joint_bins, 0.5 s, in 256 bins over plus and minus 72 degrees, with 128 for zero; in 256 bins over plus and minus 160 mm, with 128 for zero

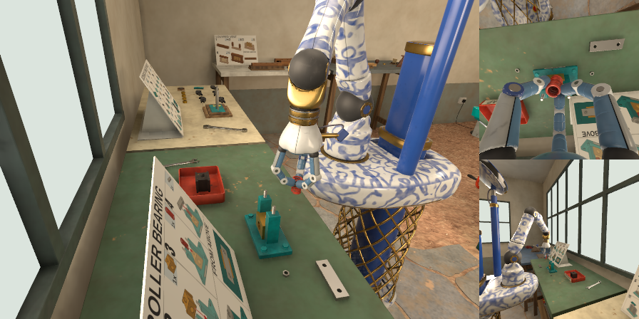R joints -12 18 36 108 -11 57 -1, 364 280 157, -2 1 -100, 59 81 0, 14, tips 0 -25 148, 9 6 136, -9 6 136. Torso joints 533. Base. Camera 624 802 508, -21 -86 -46, -97 22 2

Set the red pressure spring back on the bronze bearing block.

124 136 112 115 130 130 193 1 128 128 128 128 128 128 128 128 128 128 128 128 128
